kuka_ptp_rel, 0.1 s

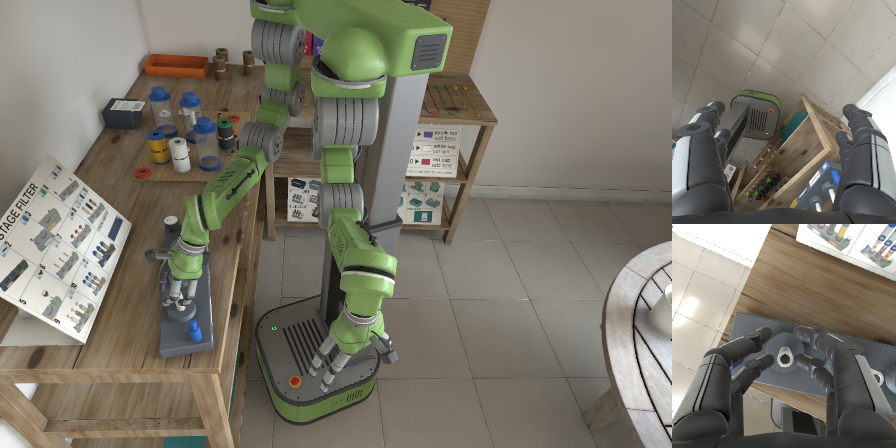R joints -50 -10 69 39 11 -96 165, 472 148 112, 42 3 -91, 7 -100 0, 22, tips 19 -19 147, 18 19 147, -18 20 146, -18 -20 146. L joints 73 -43 96 65 106 164 -136, 180 511 221, 0 0 -100, 98 20 0, 126, tips 18 74 147, 18 -74 147, -18 -74 147, -18 74 147. Torso joints 830. Base. Camera 431 861 965, -35 -65 -68, -91 41 8

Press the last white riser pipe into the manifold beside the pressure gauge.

R: GRIP(23.6)
